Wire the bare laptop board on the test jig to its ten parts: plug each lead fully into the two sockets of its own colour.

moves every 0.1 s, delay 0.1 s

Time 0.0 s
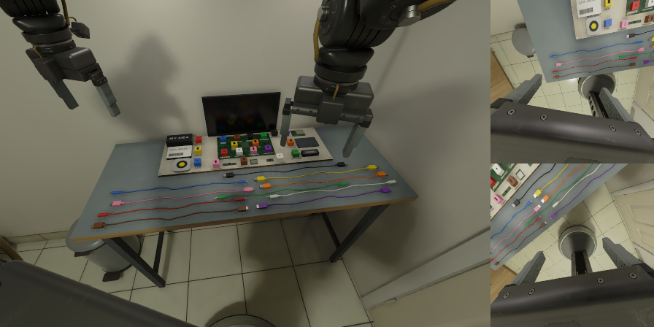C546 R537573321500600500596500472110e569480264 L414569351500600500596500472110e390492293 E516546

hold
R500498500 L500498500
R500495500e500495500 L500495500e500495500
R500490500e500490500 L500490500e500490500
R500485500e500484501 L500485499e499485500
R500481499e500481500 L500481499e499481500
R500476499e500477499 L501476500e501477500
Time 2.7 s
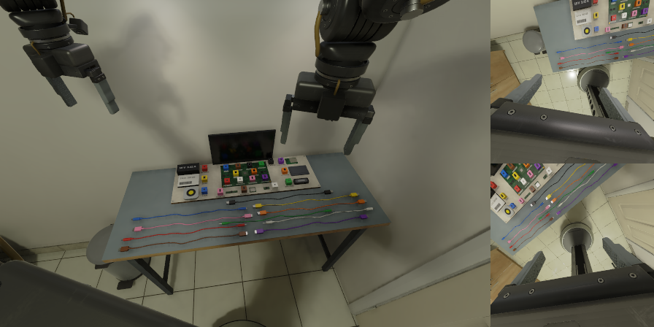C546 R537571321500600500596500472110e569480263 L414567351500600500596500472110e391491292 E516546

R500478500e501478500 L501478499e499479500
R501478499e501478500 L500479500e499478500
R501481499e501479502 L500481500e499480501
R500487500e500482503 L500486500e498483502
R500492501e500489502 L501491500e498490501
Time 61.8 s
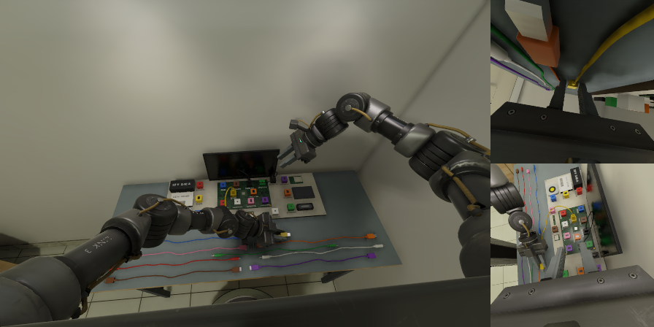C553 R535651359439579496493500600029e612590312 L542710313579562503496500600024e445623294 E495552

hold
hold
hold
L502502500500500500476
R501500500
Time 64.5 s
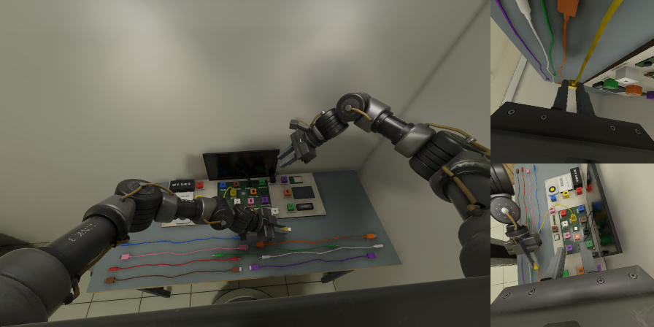C553 R535651359439579496493500600029e612590312 L540695313578562504489507599016e434615301 E495552

L461470506472472501500
L457475508469470501500
L455477510468469501500
L453480512468469500500
L451482514468470500500
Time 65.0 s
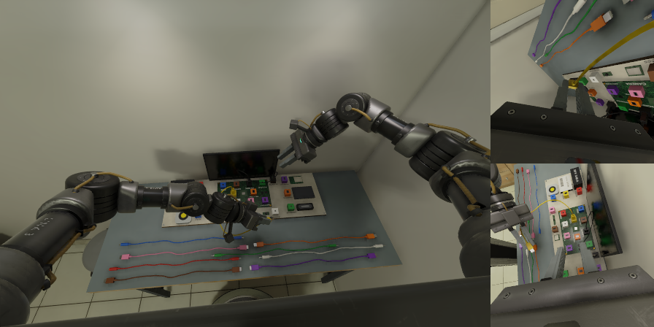C553 R535651359439579496493500600029e612590312 L520680317572568509446548569016e412608302 E495552

L448484516467472499500
L445484518467474499500e463479494
L443486521468476499500e466477495
L444487523469478500500
L444490525469476500500
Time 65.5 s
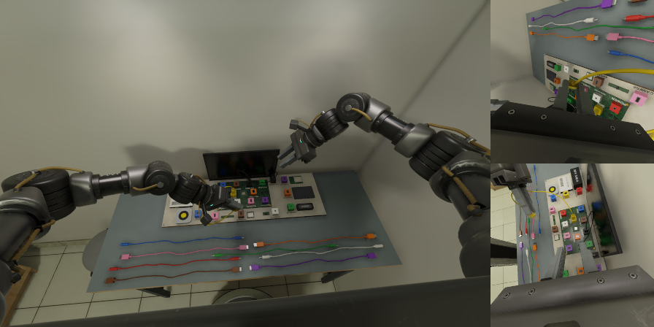C553 R535651359439579496493500600029e612590312 L494671326569572504428569501016e392600299 E495552

L445493527469474501500
L448500527470471503500
L452507527471468504500
L457516526472466504500
L462523525472465503500
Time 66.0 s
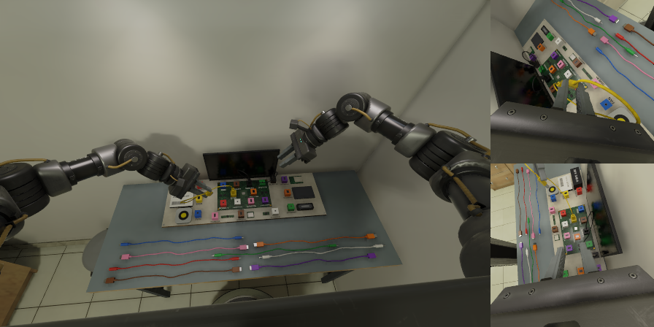C553 R535650359439579496493500600029e612590312 L467669340567574498442550435016e384593296 E495552

L470533522474465503500
L478539520476466503500
L485542515480471503500
L492538511485477503500
L496530506491486502500
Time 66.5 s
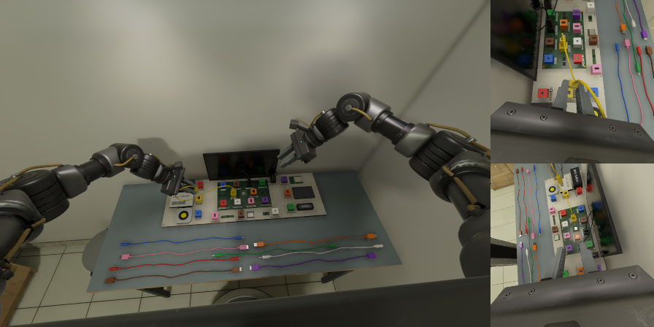C553 R535650359439579496493500600029e612590312 L452686351564577502491510401016e391601297 E495552

L498522503495492501500
L499512502498496501500
L500505501
hold
L500500500500500500500
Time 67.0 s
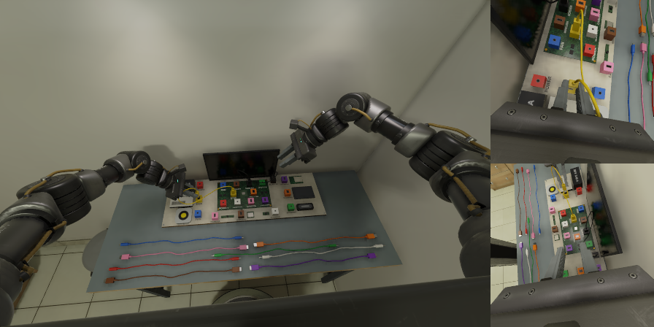C553 R535650359439579496493500600029e612590312 L451696353561579504506500400016e399606298 E495552

hold
hold
L500503500
L500506499
L500507499
L500506500
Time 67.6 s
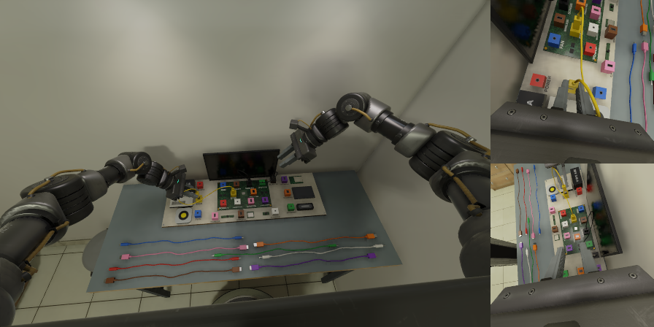C553 R535650359439579496493500600029e612590312 L451697352561579504506500400016e400606298 E495552

L500505500500499501500
L500505500
L500505500
hold
L500503500499500501500
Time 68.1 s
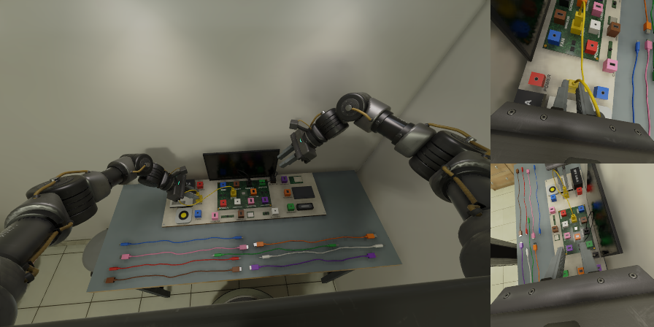C553 R535650360439579496493500600029e612590313 L451699353561579505507500400016e401607299 E495552

hold
L500501500
L500502500
L500504500
L500506500
L500508500500500501500
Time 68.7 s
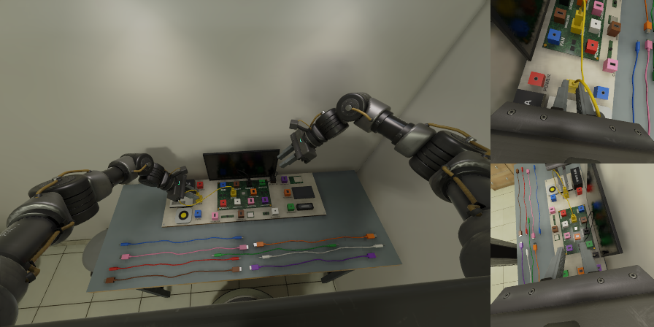C553 R535650360439579496493500600029e612590313 L451700353561579504507500400016e402607299 E495552

L500510500500500502500
L500513500500500503500
L500514500
hold
L500511500
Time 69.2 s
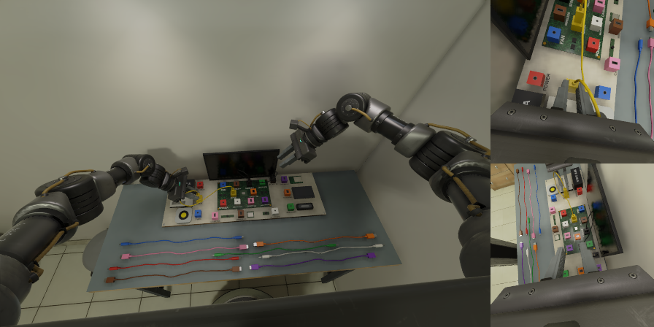C553 R535650360439579496493500600029e612590313 L451701354560580504507500400016e404608300 E495552

hold
hold
L500505500500500500500
L500501500
L500499500500500500500
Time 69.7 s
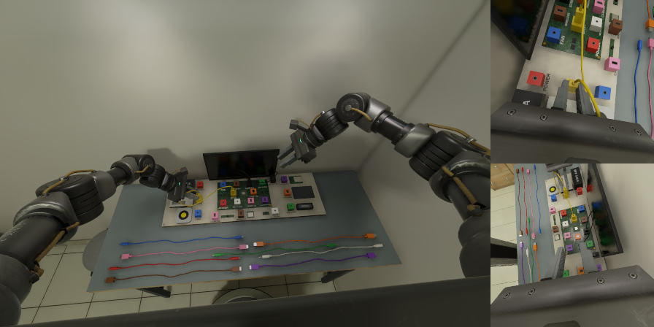C553 R535650360439579496493500600029e612590313 L451701353561579504507500400016e404608300 E495552

hold
hold
hold
hold
hold
L500499500500500499513
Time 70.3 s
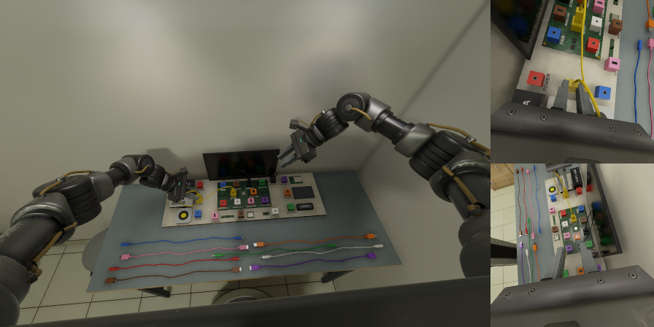C553 R535650359439579496493500600029e612590312 L451701353560580504507500400016e404608299 E495552

hold
hold
hold
R499504495504496500500 L497496499
R499510486510490501500 L492487499
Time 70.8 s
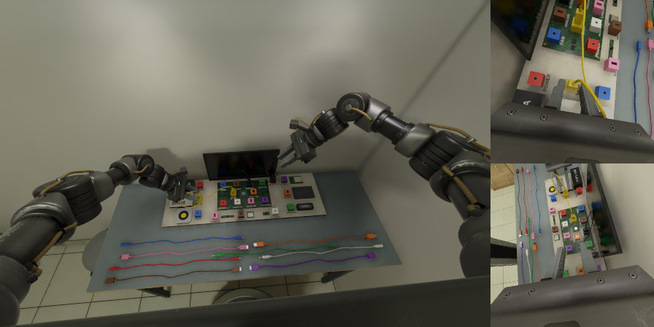C553 R535650359439579496493500600029e612590312 L451701353561579504507500400029e404608299 E495552

R499516476518482501500 L486475499
R498519470525475502500 L482463498
R498521468529471502500 L481455497
R498522468532468503500 L480450498e463472492
R498521470533467503500 L479449499
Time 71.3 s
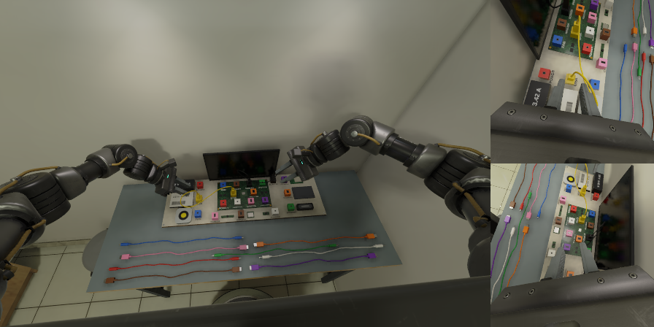C553 R534659347438578502457463582029e620595304 L443684352561579505507500400029e390601296 E495552

R498521472533467503500 L477450498
R498520473533467503500 L476452498
R498520474534466503500 L474457497
R497519474534466502500 L476465498
R497518476533467502500 L479475498
